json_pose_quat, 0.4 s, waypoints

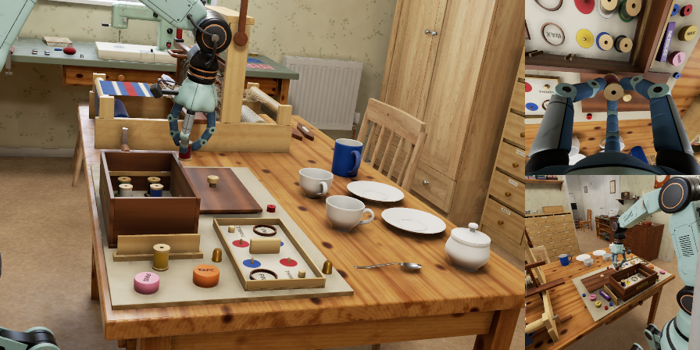R 420 -11 154, -7 17 -98, 53 84 10, 23, tips 0 -19 146, 18 10 145, -17 9 146. Base. Camera -51 -1200 524, 47 83 -31, 88 -45 12
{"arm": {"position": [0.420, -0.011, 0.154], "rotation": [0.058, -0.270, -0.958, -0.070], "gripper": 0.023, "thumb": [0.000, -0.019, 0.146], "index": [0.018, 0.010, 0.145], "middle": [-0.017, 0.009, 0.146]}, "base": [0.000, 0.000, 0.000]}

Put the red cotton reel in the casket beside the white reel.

{"arm": {"position": [0.323, -0.034, 0.137], "rotation": [0.056, -0.260, -0.962, -0.058], "gripper": 0.008, "thumb": [0.000, -0.004, 0.138], "index": [0.000, -0.001, 0.135], "middle": [0.002, -0.001, 0.135]}}
